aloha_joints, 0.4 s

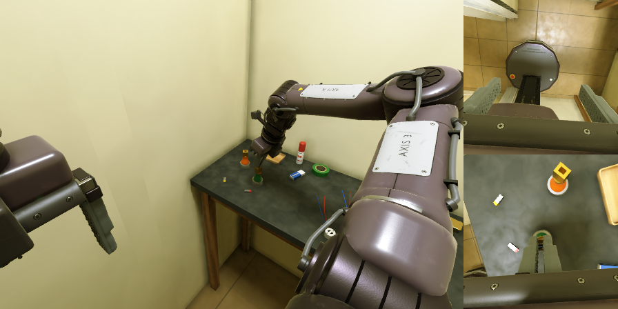R joints 5 110 -27 83 -50 20 100, 432 -653 90, 33 -7 -94, -19 -98 0, 7. L joints 163 7 -105 102 -62 70 -166, 303 -56 355, 0 0 -100, 0 -100 0, 110. Torso joints 633. Camera 107 -75 563, 50 -66 -56, -80 -61 0
[2.850, 0.114, -1.841, 1.775, -1.074, 1.216, -2.901, 1.00, 0.086, 1.928, -0.467, 1.448, -0.868, 0.358, 1.747, 0.06, 0.633]

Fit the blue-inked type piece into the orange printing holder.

[2.850, 0.113, -1.842, 1.774, -1.074, 1.216, -2.901, 1.00, 0.010, 1.944, -0.344, 1.402, -0.937, 0.366, 1.809, 0.00, 0.633]
